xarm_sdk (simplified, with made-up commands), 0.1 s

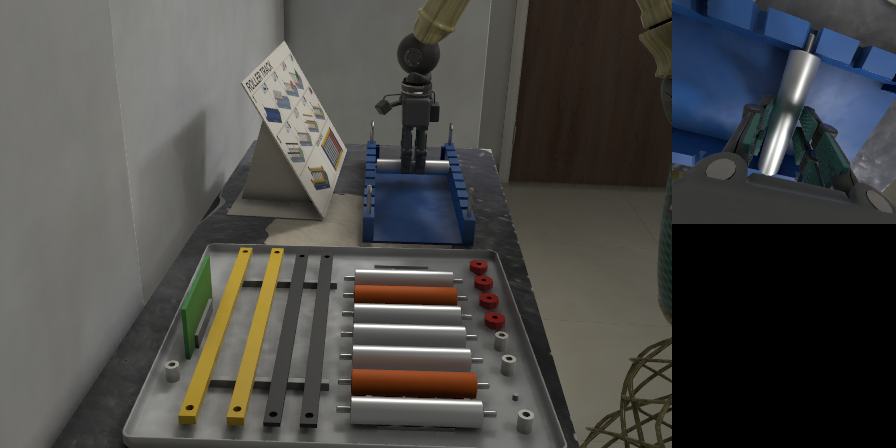R 535 -492 813, 0 0 -100, -7 -100 0, 36. Base. Camera 720 989 1335, -1 -91 -41, -100 1 1
arm.set_servo_cartesian([535.3, -492.4, 813.4, 180.0, 0.0, -4.0])
arm.set_gripper_position(275)
base.move(0.0, 0.0, 0.0)

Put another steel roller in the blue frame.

arm.set_servo_cartesian([534.8, -492.0, 816.0, 179.9, 0.1, -4.0])
arm.set_gripper_position(350)
